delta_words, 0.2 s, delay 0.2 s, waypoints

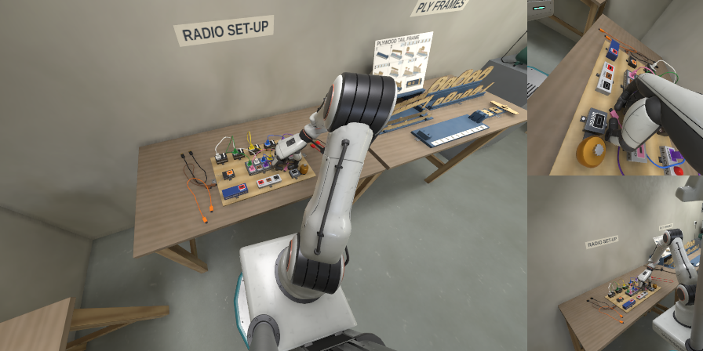R 109 707 548, 0 100 -4, -99 0 -14, 9, tips 24 45 155, 25 88 156, 9 62 106, -14 57 94, -31 56 85. Base. Camera 715, 0 81 58, 100 0 0

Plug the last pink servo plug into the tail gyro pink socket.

R down 2 away 1 tipaway 0 close 8t500507500i500496501m500500499r500500500l500500500 B500500500
